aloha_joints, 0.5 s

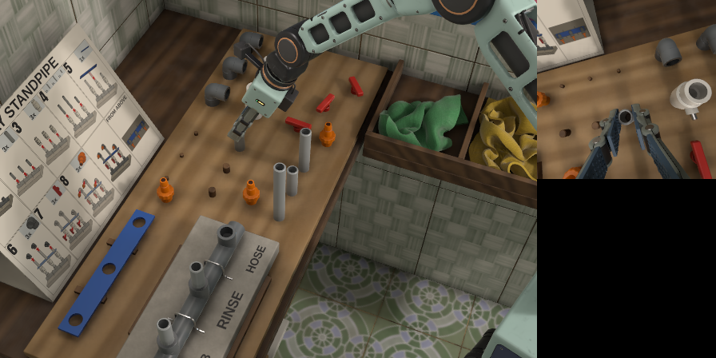R joints 15 57 15 82 -5 19 -23, 718 -20 84, 41 13 -90, 29 -96 0, 21. Torso joints 405. Base. Camera 36 708 1156, 40 -48 -78, -77 -64 0
[0.270, 0.993, 0.266, 1.437, -0.079, 0.329, -0.396, 0.15, 0.405, 0.000, 0.000, 0.000]

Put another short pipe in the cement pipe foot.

[0.270, 0.941, 0.270, 1.451, -0.074, 0.365, -0.388, 0.00, 0.405, 0.000, 0.000, 0.000]
